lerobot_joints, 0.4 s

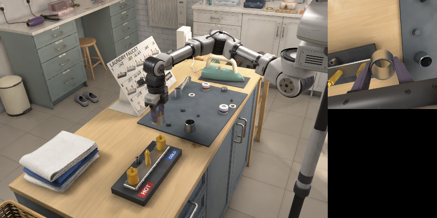R joints 19 101 -89 97 -79 90 75, 694 263 148, 0 -1 -100, 6 -100 1, 46. Torso joints 672. Base. Camera 106 1108 838, 46 -70 -54, -85 -52 -5
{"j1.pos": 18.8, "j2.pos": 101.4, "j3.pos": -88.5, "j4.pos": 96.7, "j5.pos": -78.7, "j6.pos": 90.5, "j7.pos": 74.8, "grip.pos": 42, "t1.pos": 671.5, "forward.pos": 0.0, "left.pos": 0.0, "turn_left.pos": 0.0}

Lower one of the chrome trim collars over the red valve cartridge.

{"j1.pos": 0.9, "j2.pos": 103.1, "j3.pos": -88.3, "j4.pos": 83.5, "j5.pos": -77.3, "j6.pos": 93.5, "j7.pos": 79.6, "grip.pos": 33, "t1.pos": 671.5, "forward.pos": -0.1, "left.pos": 0.0, "turn_left.pos": 0.0}
